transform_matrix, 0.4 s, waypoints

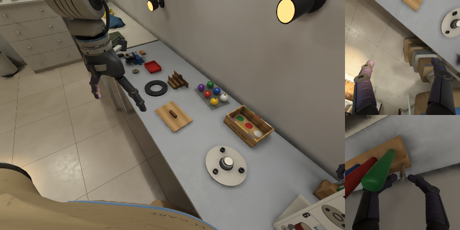R 456 -550 872, 8 -15 -98, 87 49 -1, 23, tips 0 -20 146, 0 20 146. L 311 265 1174, 0 0 -100, 0 -100 0, 126, tips 0 75 146, 0 -74 147. Base. Camera 89 24 1464, 60 21 -77, 33 -94 0
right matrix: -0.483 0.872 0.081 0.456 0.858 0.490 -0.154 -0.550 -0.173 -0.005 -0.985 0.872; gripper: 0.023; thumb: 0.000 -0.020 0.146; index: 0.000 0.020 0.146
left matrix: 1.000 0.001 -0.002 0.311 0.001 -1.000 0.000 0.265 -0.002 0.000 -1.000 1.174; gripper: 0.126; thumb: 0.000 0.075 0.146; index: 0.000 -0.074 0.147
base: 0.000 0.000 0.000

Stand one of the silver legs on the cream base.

right matrix: -0.483 0.872 0.084 0.456 0.858 0.490 -0.155 -0.551 -0.176 -0.003 -0.984 0.861; gripper: 0.008; thumb: 0.000 -0.012 0.146; index: 0.000 0.013 0.146
